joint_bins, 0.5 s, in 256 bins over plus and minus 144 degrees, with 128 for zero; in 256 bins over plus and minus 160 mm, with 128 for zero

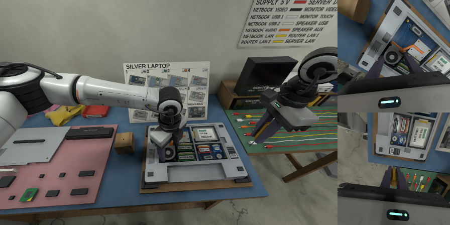R joints 122 65 -122 116 -79 83 133, 398 -316 964, 0 0 -100, 100 6 0, 17. L joints 92 12 -103 99 -90 78 -45, 395 -3 871, 0 0 -100, 74 -67 0, 72. Torso joints 362. Base. Head 0 45. Camera 151 0 1333, 71 0 -71, 0 -100 0

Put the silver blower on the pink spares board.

128 128 128 128 128 128 128 0 129 128 129 128 129 129 128 124 128 128 128 128 128 128
